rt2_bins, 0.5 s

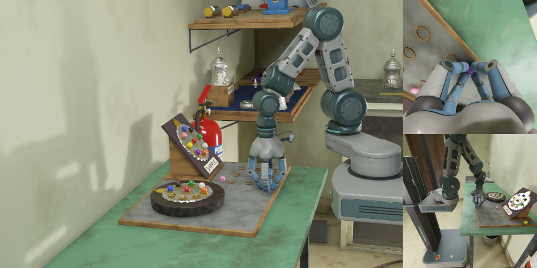R 381 -3 35, 0 0 -100, -7 100 0, 15, tips 0 -16 158, 16 0 159, 0 17 159, -18 0 158. Base. Camera 12 1668 688, 32 -91 -27, -95 -32 -5

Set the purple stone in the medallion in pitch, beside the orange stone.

0 157 159 153 128 128 128 255 128 141 119 107 128 112 128 107 112 150 128 113 128 128 128
